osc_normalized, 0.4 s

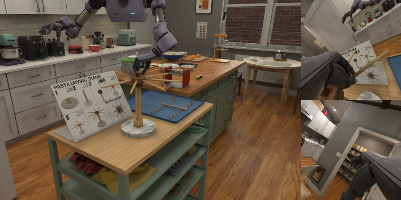R 470 -346 450, 62 9 -78, 79 -9 61, 96, tips 15 -12 123, 26 105 124, 5 106 125, -16 106 122, -40 102 103. L 601 235 291, 1 -23 -97, -9 97 -23, 5, tips 15 -38 124, 21 -57 126, 5 -57 125, -12 -43 56, -28 -40 51. Base. Camera 1816 537 592, -92 -19 -34, -20 98 0

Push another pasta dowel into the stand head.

[0.000, 0.000, 0.000, 0.000, 0.000, 0.000, -1.00, 0.000, 0.000, 0.000, 0.000, 0.000, 0.000, 0.000, 0.000, 0.000, 0.000, 0.000, 0.000, 0.000, 0.000, 0.000, 0.111, 0.022, 0.010, -0.005, 0.018, -0.007, 1.00, 0.000, 0.000, 0.000, 0.000, 0.000, 0.000, 0.000, 0.000, 0.000, 0.000, 0.000, 0.000, 0.000, 0.000, 0.000, 0.000, 0.000, 0.000]
